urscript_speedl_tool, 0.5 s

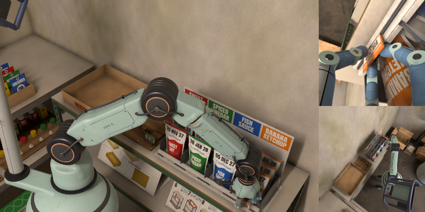R 301 1099 766, 9 99 10, 63 -13 77, 20, tips 0 -15 146, 17 10 145, -17 10 146. Base. Camera 1146, 0 64 77, 100 1 0

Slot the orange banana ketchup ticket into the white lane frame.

speedl(in_tool([0.000, 0.001, -0.031, 0.00, 0.00, 0.00]), a=5)
rq_move(192)
set_thumb([0.000, 0.002, 0.001])
set_index([-0.004, -0.002, 0.000])
set_middle([0.007, -0.003, 0.000])
set_base([0.000, 0.000, 0.000])
